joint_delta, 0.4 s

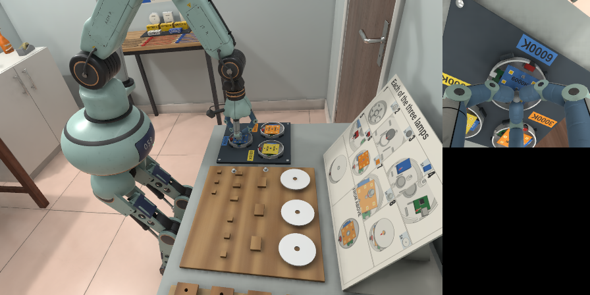R joints 0 29 117 0 26 -90, 414 3 35, 0 0 -100, -1 100 0, 9, tips 0 -12 133, 11 6 133, -11 6 132. Torso joints 264. Base. Camera 596 -784 617, -25 75 -61, 97 20 -14

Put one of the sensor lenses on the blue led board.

R501509501500490499491t500503497i494496496m505497496 B500500500
